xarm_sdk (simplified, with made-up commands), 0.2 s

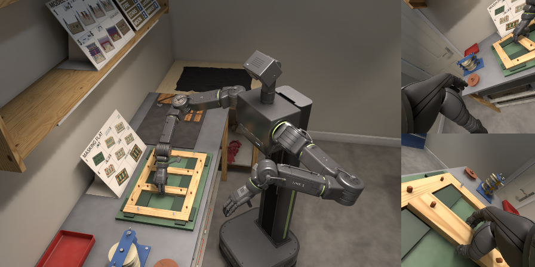R 559 -116 45, -1 0 -100, 64 77 -1, 38, tips 12 14 104, 21 64 105, 5 65 105, -8 35 48, -17 32 46. L 421 332 284, 0 0 -100, -96 26 0, 81, tips 13 10 103, 18 -89 104, 3 -90 105, -11 -90 102, -24 -88 86. Base. Camera 896 991 1243, -36 -72 -60, -88 47 -3
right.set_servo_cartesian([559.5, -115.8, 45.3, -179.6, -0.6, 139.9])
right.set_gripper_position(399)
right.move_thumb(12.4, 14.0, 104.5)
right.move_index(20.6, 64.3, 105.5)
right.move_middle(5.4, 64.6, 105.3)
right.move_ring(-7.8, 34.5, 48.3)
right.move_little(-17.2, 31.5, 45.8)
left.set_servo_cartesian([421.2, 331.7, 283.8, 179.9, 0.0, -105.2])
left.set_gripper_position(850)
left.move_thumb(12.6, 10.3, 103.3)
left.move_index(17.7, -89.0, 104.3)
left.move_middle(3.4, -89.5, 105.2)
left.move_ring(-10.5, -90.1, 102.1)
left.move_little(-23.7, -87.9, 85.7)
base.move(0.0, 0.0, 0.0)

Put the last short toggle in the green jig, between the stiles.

right.set_servo_cartesian([559.3, -115.6, 38.7, -179.7, -0.2, 140.0])
right.set_gripper_position(243)
right.move_thumb(15.6, 47.4, 93.3)
right.move_index(18.6, 45.8, 101.3)
right.move_middle(4.3, 47.0, 100.0)
right.move_ring(-7.9, 34.7, 47.9)
right.move_little(-16.8, 31.5, 46.1)
left.set_servo_cartesian([421.2, 331.4, 283.9, 179.9, 0.1, -105.2])
base.move(0.0, -0.1, 0.0)
